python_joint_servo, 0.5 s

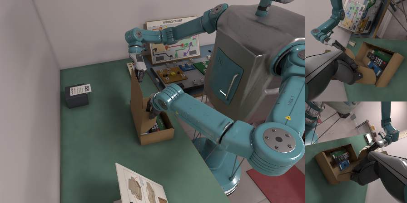R joints 54 39 -41 94 89 -79 -74, 502 -158 188, 30 12 -95, -28 96 3, 0, tips 14 37 124, 21 47 125, 5 56 123. L joints 81 43 -84 105 91 -47 -48, 485 82 187, 32 -7 -94, 13 99 -3, 0, tips 17 -36 123, 21 -49 124, 5 -51 122. Torso joints 329. Base. Camera 600 581 728, -18 -72 -67, -97 23 1
right.servo_j([0.942, 0.678, -0.711, 1.649, 1.550, -1.385, -1.289])
right.gripper.move(0.000)
right.move_thumb(0.014, 0.037, 0.124)
right.move_index(0.021, 0.047, 0.125)
right.move_middle(0.005, 0.056, 0.123)
left.servo_j([1.415, 0.756, -1.474, 1.824, 1.588, -0.819, -0.841])
left.gripper.move(0.000)
left.move_thumb(0.017, -0.036, 0.123)
left.move_index(0.021, -0.049, 0.124)
left.move_middle(0.005, -0.051, 0.122)
torso.move(0.329)
base.move(0.000, 0.000, 0.000)

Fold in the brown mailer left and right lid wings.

right.servo_j([0.720, 0.784, -0.661, 1.962, 1.315, -1.064, -0.957])
right.move_thumb(0.020, 0.062, 0.113)
right.move_index(0.019, 0.030, 0.116)
right.move_middle(0.005, 0.055, 0.123)
left.servo_j([1.288, 0.796, -1.471, 2.082, 0.893, -0.721, -0.120])
left.move_thumb(0.018, -0.057, 0.115)
left.move_index(0.019, -0.033, 0.116)
left.move_middle(0.005, -0.050, 0.122)
